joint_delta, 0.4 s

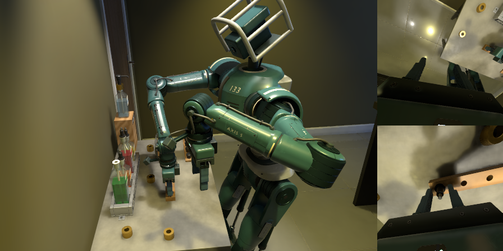R joints 88 7 -119 96 85 -61 101, 374 14 43, 0 0 -100, -17 -99 0, 38. L joints 116 80 -93 122 106 -106 44, 337 344 327, 1 0 -100, 0 -100 0, 68. Torso joints 439. Base. Camera 516 990 821, -21 -87 -45, -97 25 -3

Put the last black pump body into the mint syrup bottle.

R500500500500500500496464 B500500500
